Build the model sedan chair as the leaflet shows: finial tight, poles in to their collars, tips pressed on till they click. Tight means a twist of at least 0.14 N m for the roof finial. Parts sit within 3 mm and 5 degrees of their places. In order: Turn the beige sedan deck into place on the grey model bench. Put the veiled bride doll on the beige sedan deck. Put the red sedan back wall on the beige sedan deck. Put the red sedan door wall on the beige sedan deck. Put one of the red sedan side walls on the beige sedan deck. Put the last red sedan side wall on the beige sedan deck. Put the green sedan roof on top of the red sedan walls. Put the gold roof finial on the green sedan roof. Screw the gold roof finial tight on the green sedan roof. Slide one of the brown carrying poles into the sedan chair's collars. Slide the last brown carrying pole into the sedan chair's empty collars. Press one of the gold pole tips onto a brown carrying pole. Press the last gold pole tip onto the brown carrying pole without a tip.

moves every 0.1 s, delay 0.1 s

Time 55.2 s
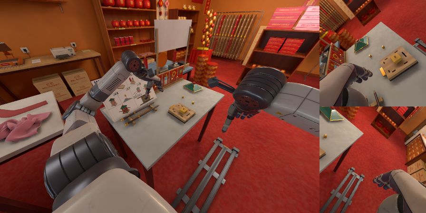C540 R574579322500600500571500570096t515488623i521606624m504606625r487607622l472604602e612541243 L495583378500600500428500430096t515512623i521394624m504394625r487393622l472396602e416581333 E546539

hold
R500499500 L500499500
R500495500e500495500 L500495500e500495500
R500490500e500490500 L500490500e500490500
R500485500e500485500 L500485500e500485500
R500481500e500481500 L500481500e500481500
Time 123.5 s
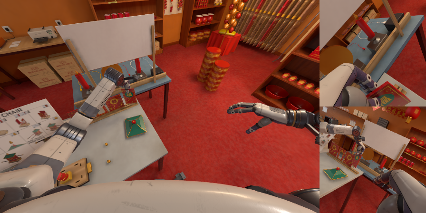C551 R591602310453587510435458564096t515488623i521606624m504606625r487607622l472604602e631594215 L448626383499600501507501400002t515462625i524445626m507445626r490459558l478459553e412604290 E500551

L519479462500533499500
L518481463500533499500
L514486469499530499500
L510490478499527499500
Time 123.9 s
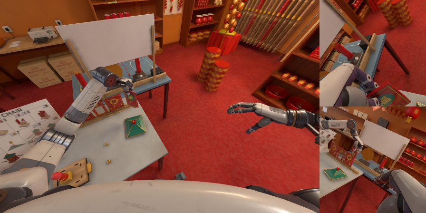C551 R591602310453587510435458564096t515488623i521606624m504606625r487607622l472604602e631594215 L456618368501600502460502408002t515462625i524445626m507445626r490459558l478459553e401602284 E500551

L505494488500522500500
L500497497500515499500
L498499501500509499500
hold
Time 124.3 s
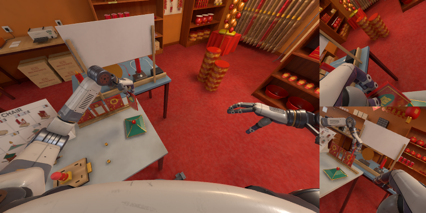C551 R591602310453587510435458564096t515488623i521606624m504606625r487607622l472604602e631594215 L457616365501600502441502419002t515462625i524445626m507445626r490459558l478459553e399600283 E500551

hold
hold
hold
B499502506
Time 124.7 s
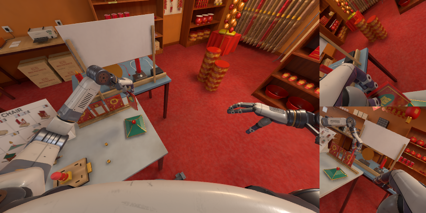C551 R591602310453588510435458564096t515488623i521606624m504606625r487607622l472604602e631594215 L457616365502600502440503420002t515462625i524445626m507445626r490459558l478459553e398600283 E500551

B498505516
B495508529
B493512540
B492516550
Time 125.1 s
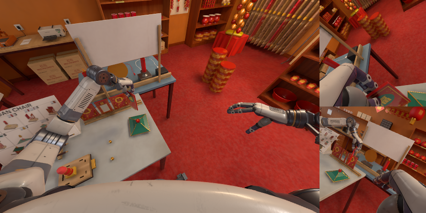C552 R591602310452587510435458564096t515488623i521606624m504606625r487607622l472604602e631594213 L457616365502600502440502420002t515462625i524445626m507445626r490459558l478459553e399600285 E500551

B491519560
B491521568
B491524574
B491527579
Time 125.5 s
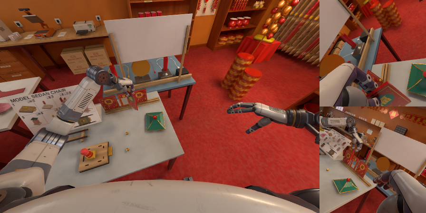C551 R591602310453588510435458564096t515488623i521606624m504606625r487607622l472604602e632594212 L457616365502600502440503420002t515462625i524445626m507445626r490459558l478459553e401600286 E500551

B493528581
B495528581
B496528580
Lt500492498m499505497r500499500 B498528577
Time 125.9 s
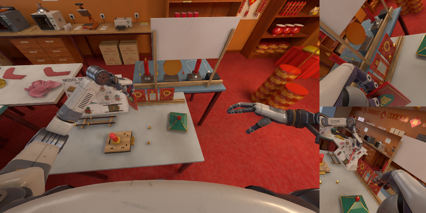C551 R591602310453588510435458564096t515488623i521606624m504606625r487607622l472604602e633594211 L457616365502600502440503420002t515462625i524445626m507445626r490459558l478459553e402600286 E500551

B499526573
B500523567
B502520559
B503516550
